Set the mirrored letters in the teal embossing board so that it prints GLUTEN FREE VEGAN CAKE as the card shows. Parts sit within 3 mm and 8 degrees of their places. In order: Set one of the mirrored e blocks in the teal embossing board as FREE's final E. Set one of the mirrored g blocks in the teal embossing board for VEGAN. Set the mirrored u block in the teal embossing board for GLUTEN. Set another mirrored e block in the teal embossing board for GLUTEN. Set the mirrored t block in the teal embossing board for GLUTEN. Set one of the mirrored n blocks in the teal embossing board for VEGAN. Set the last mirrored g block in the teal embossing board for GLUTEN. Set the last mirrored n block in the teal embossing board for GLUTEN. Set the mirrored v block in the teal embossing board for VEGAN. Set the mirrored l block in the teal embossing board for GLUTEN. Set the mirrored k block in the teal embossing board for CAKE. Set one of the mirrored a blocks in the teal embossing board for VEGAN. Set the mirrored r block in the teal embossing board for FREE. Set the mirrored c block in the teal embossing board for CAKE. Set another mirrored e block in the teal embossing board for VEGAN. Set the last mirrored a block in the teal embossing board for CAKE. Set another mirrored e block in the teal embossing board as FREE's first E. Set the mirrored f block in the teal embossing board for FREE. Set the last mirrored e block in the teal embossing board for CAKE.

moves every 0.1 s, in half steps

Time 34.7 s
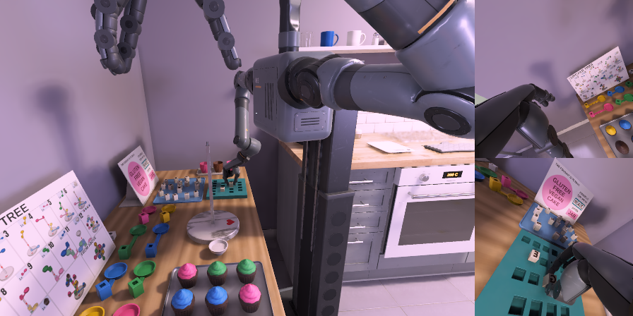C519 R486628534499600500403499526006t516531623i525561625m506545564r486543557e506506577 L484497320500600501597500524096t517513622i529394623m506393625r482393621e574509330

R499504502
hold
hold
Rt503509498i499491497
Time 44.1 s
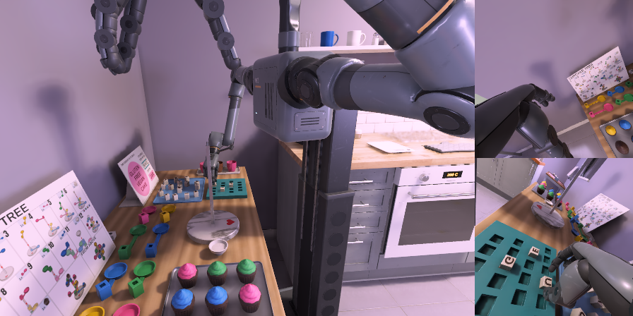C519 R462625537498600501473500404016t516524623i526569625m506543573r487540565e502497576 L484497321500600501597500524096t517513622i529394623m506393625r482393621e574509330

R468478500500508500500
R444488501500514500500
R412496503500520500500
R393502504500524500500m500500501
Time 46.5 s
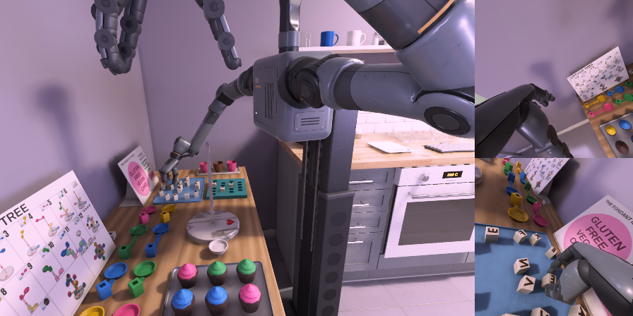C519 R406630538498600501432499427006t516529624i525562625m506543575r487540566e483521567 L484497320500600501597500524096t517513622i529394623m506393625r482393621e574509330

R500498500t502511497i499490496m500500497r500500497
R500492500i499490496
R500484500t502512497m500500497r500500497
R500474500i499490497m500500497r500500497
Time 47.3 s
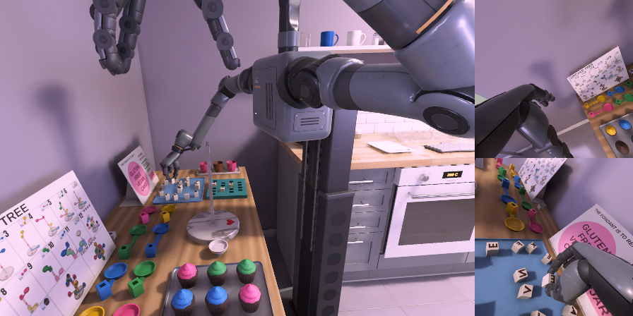C519 R408621537498600500428499431005t516531623i525561625m506544568r487540560e487512570 L484497321500600501597500524096t517513622i529394623m506393625r482393621e574509330

R562486480500532500500
R557496482500530500500m500500497r500501498
R554500485500528500500
R553502487500528500500
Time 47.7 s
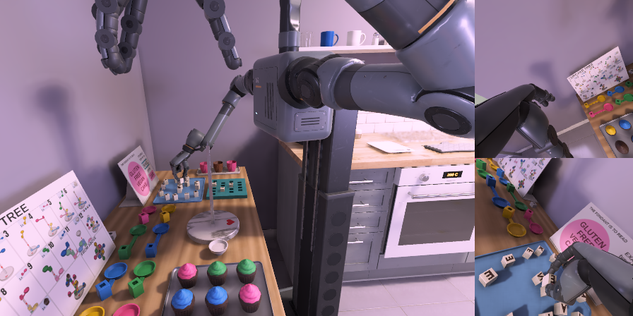C519 R421619534499600500414499449005t516531623i525561625m506544565r487542557e501512575 L484497320500600501597500524096t517513622i529394623m506393625r482393621e574509330

R563502483501536498500m500501498r500501499e568520513
R590502474501550498500e584522511
R615502467502562501500e605532506
R626500467501568503500e618544496
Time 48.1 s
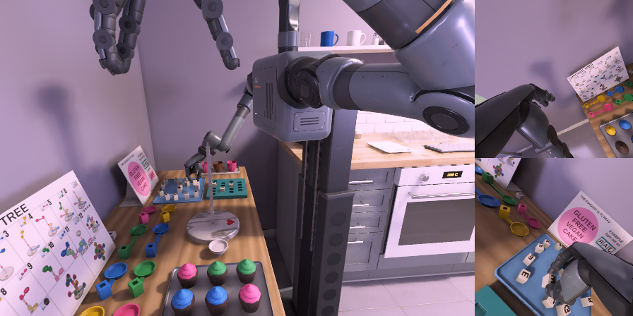C519 R443620528500600501401500488005t515531623i525561625m506545563r486542556e519517578 L484497321500600501597500524096t517513622i529394623m506393625r482393621e574509330

R617500468499566502500e610552484
R598502473500556500500
R571508479501540498500
R545518486501524498500
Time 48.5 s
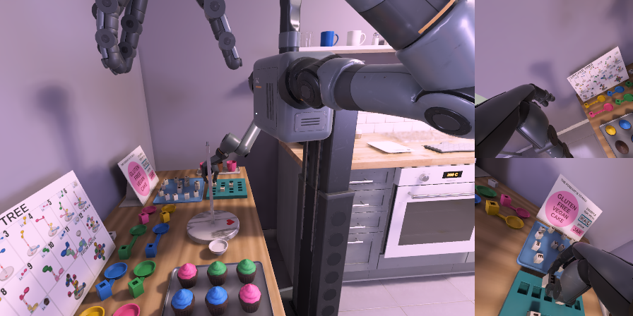C519 R462621523500600501403499525005t515531623i525561625m506545563r486542556e540527574 L484497320500600501597500524096t517513622i529394623m506393625r482393621e574509330

R523524490500512500500
R510528496
R505526498
R501514498
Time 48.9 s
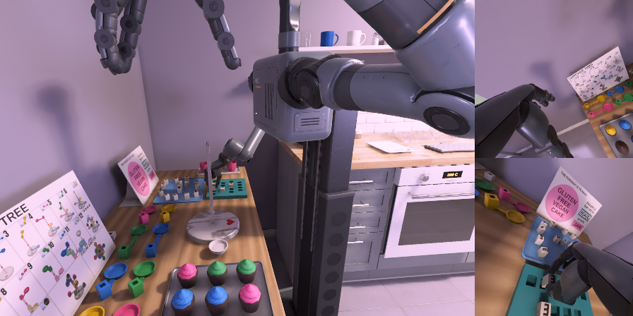C519 R465626522499600501404499528005t515531623i525561625m506545563r486542556e543532571 L484497321500600501597500524096t517513622i529394623m506393625r482393621e574509330

hold
hold
R500500500t504511497
R500504500
R499508502
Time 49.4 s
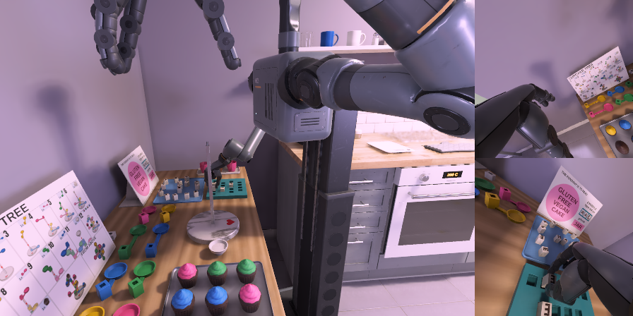C519 R465626522500600501404499528005t516531623i525561625m506545563r486542556e543533570 L484497321500600501597500524096t517513622i529394623m506393625r482393621e574509330

R499508502
R499508502
R500510500
R500510500
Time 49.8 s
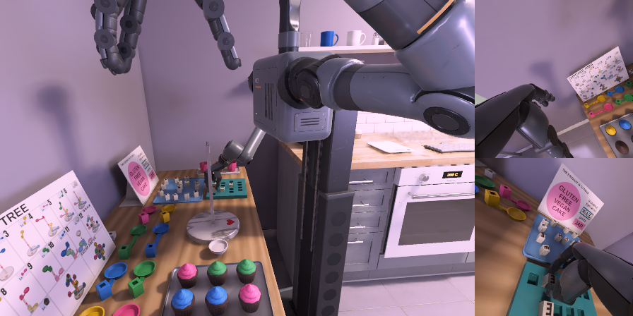C519 R465628522500600501404499528005t516531623i525561625m506545563r486542556e543534570 L484497321500600501597500524096t517513622i529394623m506393625r482393621e574509330

R500506500
hold
hold
R500502500t502509498i499491497
Rt501504499i500496499
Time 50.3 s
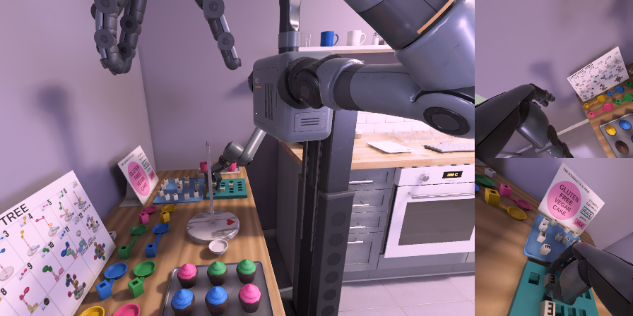C519 R465629522500600501404499528005t516531623i525561625m506545563r486542556e543535569 L484497321500600501597500524096t517513622i529394623m506393625r482393621e574509330

R500502500t500499500i500501500
Rt500499500i500501500
Rt500498500i500502500
R500498500t500498500i500502500
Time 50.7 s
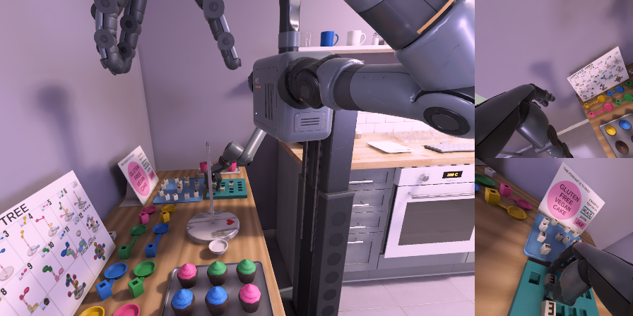C519 R465630522500600501404499528009t516528623i525563625m506545563r486542556e543535569 L484497321500600501597500524096t517513622i529394623m506393625r482393621e574509330

R500496500t500495500i500505500m500500501r500500501e494494504
R500494500t501496500i501505500m500499505r500499505
R500486500m500498507
R500478500500498500500i500502500m500499507r500499505
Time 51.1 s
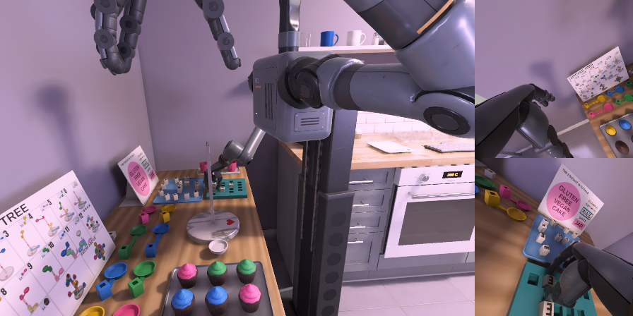C519 R464628522500600501404499528015t517524623i525568625m506543567r487542560e543533570 L484497321500600501597500524096t517513622i529394623m506393625r482393621e574509330

R497472501t500499500i500501500m500500506r500499505
R491472505500494500500m500501505r500499505
R479480515500482500500
R462488525500468500500
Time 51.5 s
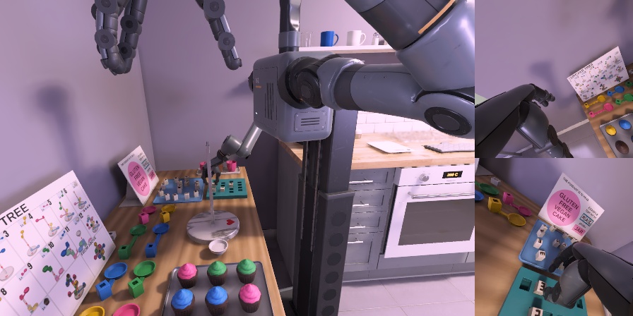C519 R462623523499600501402499521016t517524623i526569625m506544574r487540566e541528573 L484497320500600501597500524096t517513622i529394623m506393625r482393621e574509330

R442496537500454500500r500500501e436438530
R426502548500442500500
R418502553500436500500
R418502553498434499500
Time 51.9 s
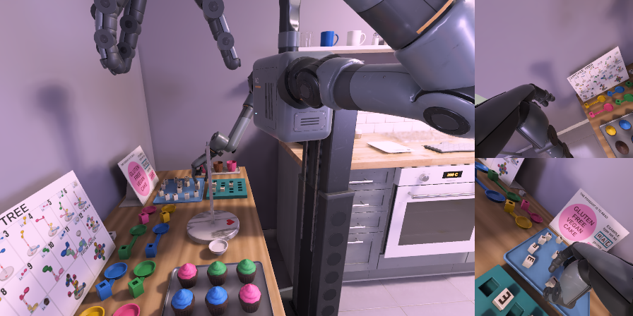C519 R445622534499600501403499476016t517524623i526569625m506544575r487540567e526516578 L484497321500600501597500524096t517513622i529394623m506393625r482393621e574509330

R418500553498434499500
R421500552500436500500
R430504549500446500500
R445510540500456500500
